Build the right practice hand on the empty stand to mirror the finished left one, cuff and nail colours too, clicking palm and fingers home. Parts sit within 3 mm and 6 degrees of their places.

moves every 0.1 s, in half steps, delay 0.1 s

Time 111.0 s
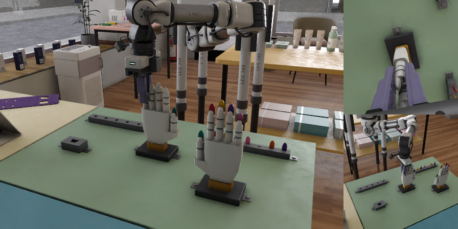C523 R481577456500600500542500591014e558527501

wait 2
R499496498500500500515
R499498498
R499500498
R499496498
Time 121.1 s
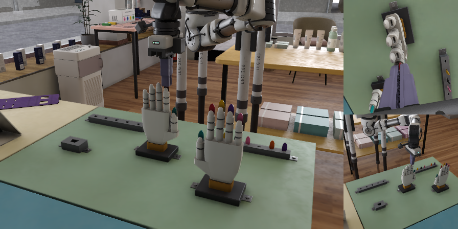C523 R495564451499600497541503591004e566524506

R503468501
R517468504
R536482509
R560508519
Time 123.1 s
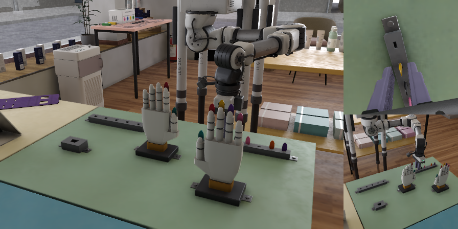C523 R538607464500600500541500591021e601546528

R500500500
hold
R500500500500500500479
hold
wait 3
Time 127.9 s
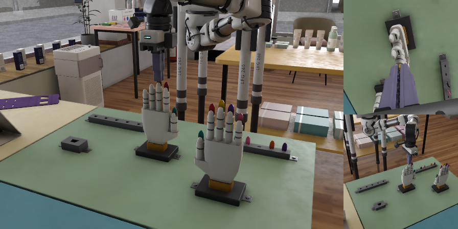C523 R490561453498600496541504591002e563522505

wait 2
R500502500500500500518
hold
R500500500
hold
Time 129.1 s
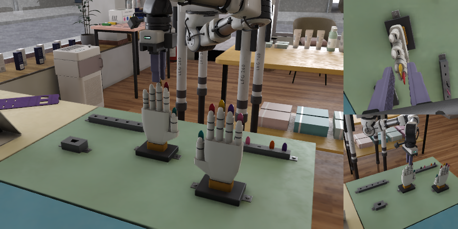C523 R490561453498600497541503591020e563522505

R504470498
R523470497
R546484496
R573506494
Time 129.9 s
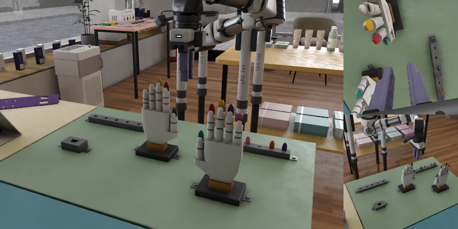C523 R511561451499600497541503591020e575523511

R601550493502500499500
R601552493
R599552494502500499500
R599554494
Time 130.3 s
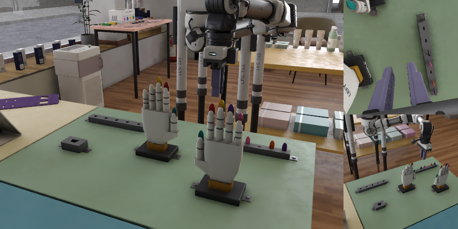C523 R531571450499600498541502591020e587529518

R597556493502500499500
R597556493
R597558493
R597560495501500497500
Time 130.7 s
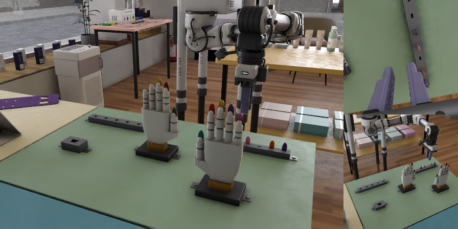C523 R551582448499600499541501591020e596536524

R595562494
R588560494502500499500
R580560495
R561556497
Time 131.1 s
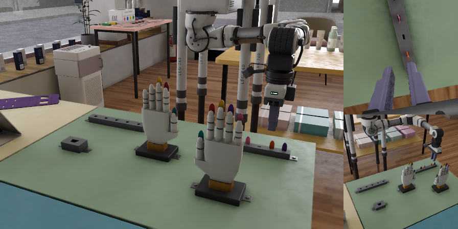C523 R569595447499600500541500591020e602543530

R538552497
R518546497
R506540500
R500524500
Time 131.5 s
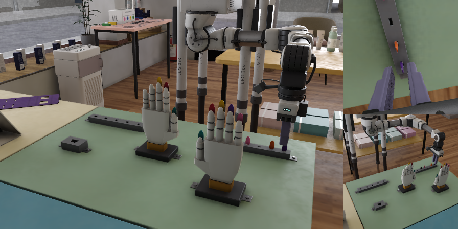C523 R576605446500600500541500591020e604548532

hold
hold
hold
R503500501500500500480
hold
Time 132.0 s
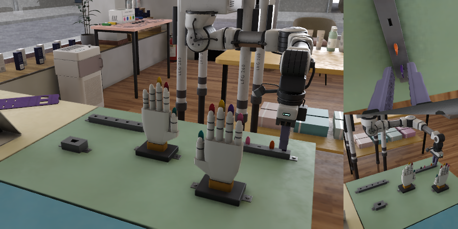C523 R576607446500600500541500591020e604550532

R503500501
hold
hold
hold
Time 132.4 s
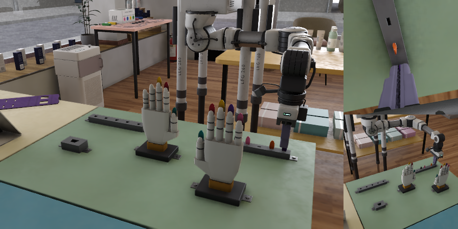C523 R577607447500600500541500591002e604550532

hold
R500496500
R498480501
R492460501
R470440501
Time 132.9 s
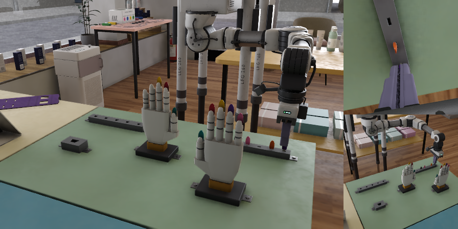C523 R576605447500600500541500591002e604549532

R450426503
R433416506
R423412508500500500500
R419412507
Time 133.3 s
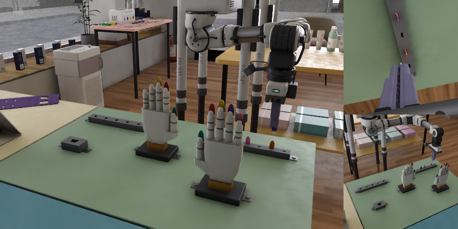C523 R566590448500600500541500591002e602542530

R416414506
R416416506498500501500
R414416507
R414418507
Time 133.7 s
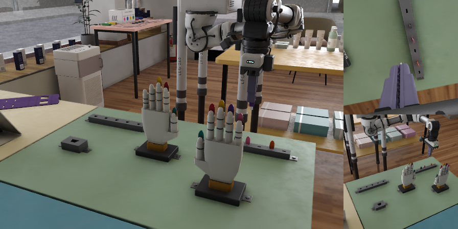C523 R549572449500600499541501591002e596532526

R412420506
R408422507
R406424508498500501500
R404428509
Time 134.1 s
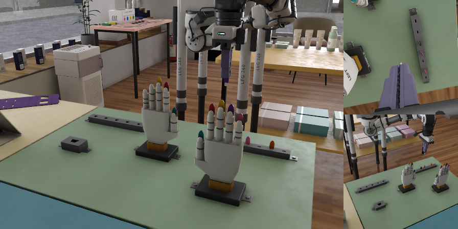C523 R531556451500600499541501591002e587523520

R403432507
R400438509
R395444508
R392458510498500501500
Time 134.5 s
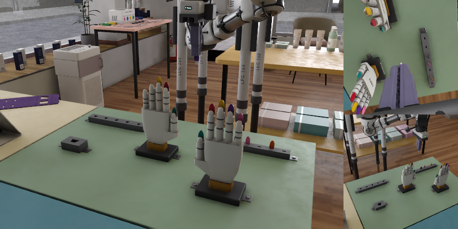C523 R512543453499600499541502591002e574515514

R393478509
R406510508
R422540506
R448572504
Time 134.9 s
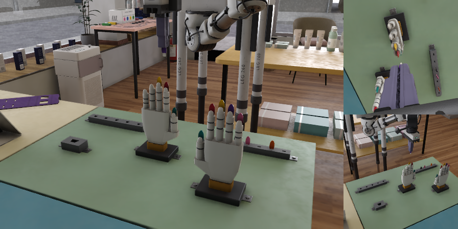C523 R492540455499600498541502591002e560512509

R469588504
R487580501
R496556500
R500528500
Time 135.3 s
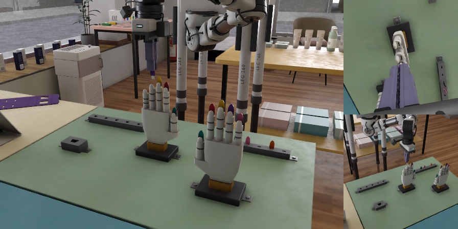C523 R486556455499600498541502591002e559518505

hold
R500500500
hold
hold
R498508501
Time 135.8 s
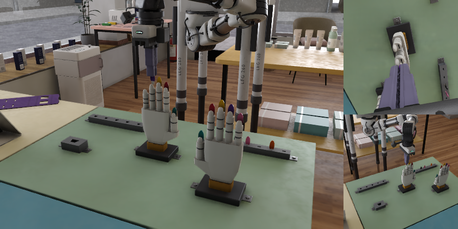C523 R486558455499600498541502591002e560519505

R498516501
R497522499
R499522498
R500522500
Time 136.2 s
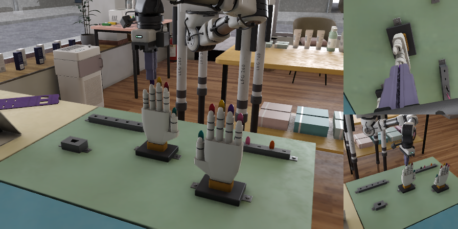C523 R485561455499600498541502591002e560521504

R500522500498500501500
R500518500
hold
R500506500
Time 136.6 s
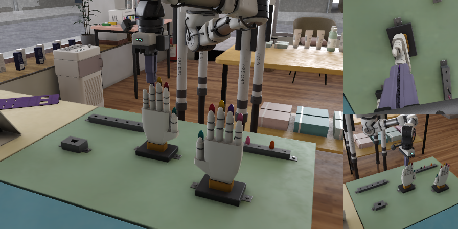C523 R485563455498600497541504591002e561522504

R499502498
R499500498
hold
hold
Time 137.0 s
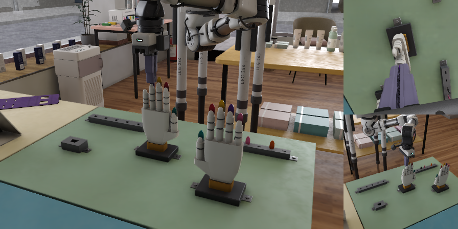C523 R485563455499600497541503591002e560522504

R500500500500500500518
hold
hold
hold
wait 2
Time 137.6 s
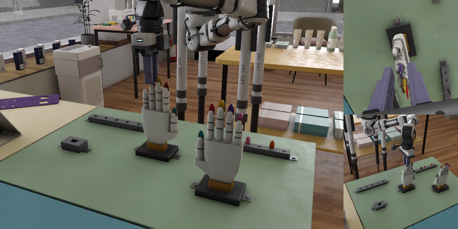C523 R485563455499600498541503591020e560521504

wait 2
R500490500
R500474500
R506458500
R518452501
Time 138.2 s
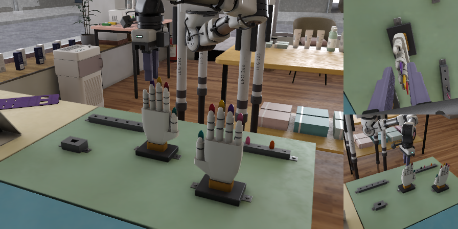C523 R485560455499600497541503591020e560521504

R539462501
R565486501e546490527
R587514501
R598538501502500499500
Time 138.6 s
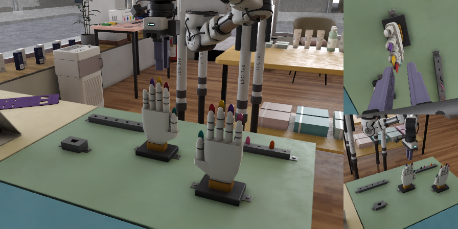C523 R495554455499600497541503591020e564517508

R598552503
R597562504
R595564504502500499500
R593568505
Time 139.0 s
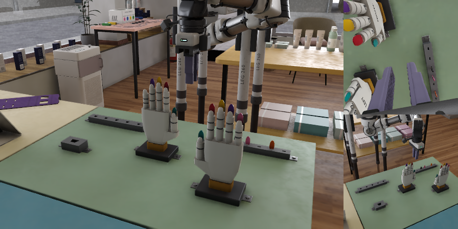C523 R514565456499600498541502591020e579522514

R590572502502500499500
R588574503502500499500
R586574504
R584576504502500499500
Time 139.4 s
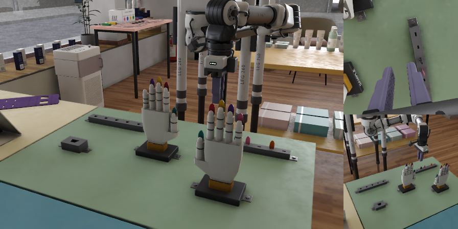C523 R532579456499600499541501591020e592531522

R581578503
R577580503
R566576503
R548568502
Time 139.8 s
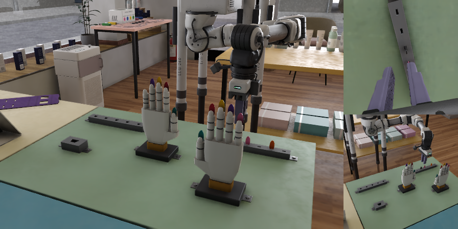C523 R548595457500600500541501591020e601539529

R529558501
R511548500
R502534499
hold
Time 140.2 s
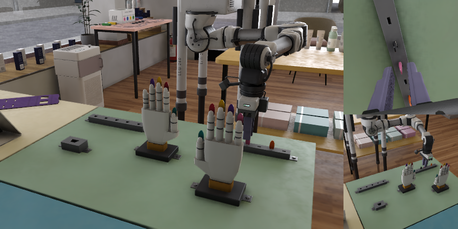C523 R553606457500600500541500591020e604545532

R500504500
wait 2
R500498500502500499480
R499498503
R499498503500500500500
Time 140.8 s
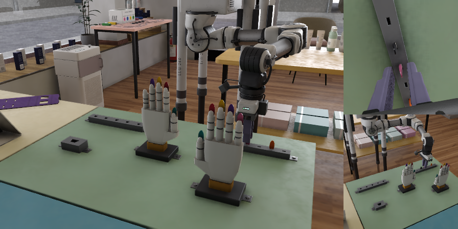C523 R553607457500600500541500591020e604546532

hold
hold
hold
hold
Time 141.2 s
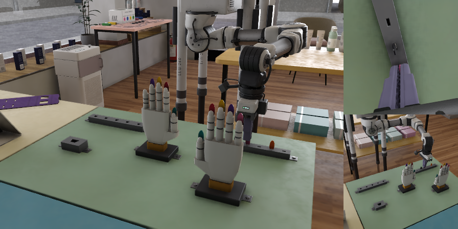C523 R553607457500600500541500591002e604546532

R500498500
R498482501
R494462500
R476438499
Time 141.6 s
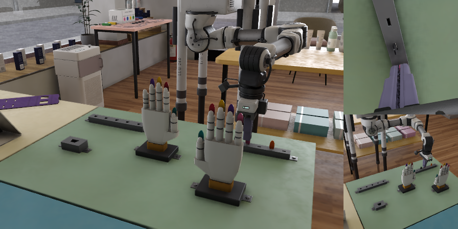C523 R553606457500600500541500591002e604546532

R456424499
R441412498
R433408499
R428406499498500501500
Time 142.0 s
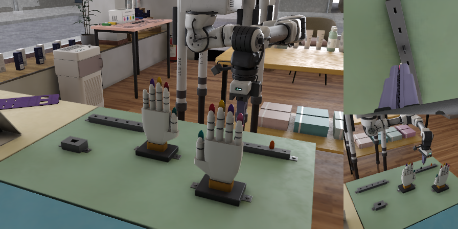C523 R546592457500600500541500591002e600538529

R426408500
R424410499
R422412500
R419414498498500501500
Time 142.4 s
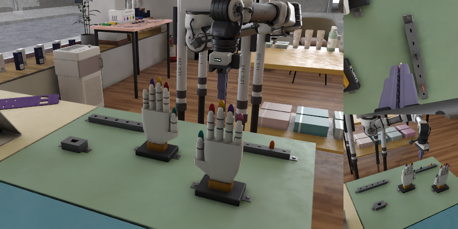C523 R531573457500600499541501591002e592528523

R418416499
R415420498498500501500
R413424499
R407428499498500501500
